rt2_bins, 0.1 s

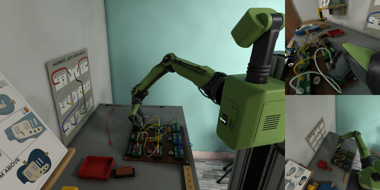R 369 -400 837, -36 52 -78, 83 55 -1, 0, tips 19 35 107, 19 55 108, 7 46 62, -10 43 56. Base. Camera 546 500 1412, -19 -91 -38, -98 21 -2

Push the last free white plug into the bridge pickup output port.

0 127 129 129 128 128 132 254 128 128 128 128 128 128 128 128 128 128 128 128 128 128 128
